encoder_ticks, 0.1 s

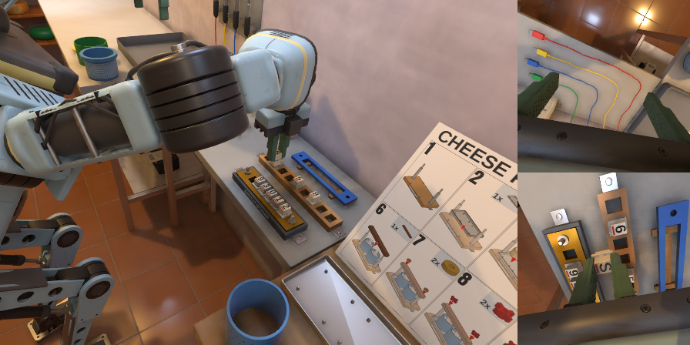R joints -4 127 34 94 118 -77 126, 535 -405 80, 1 1 -100, 98 -20 0, 19. L joints 161 11 -89 72 -58 107 -114, 498 33 288, 0 0 -100, 0 100 0, 110. Torso joints 260. Base. Camera 71 -757 506, 58 50 -64, 71 -70 10
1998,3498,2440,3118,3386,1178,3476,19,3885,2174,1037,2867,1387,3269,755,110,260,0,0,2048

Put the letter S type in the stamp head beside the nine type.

2071,3446,2410,3233,3359,1166,3538,0,3886,2173,1037,2866,1386,3270,754,110,260,0,0,2048
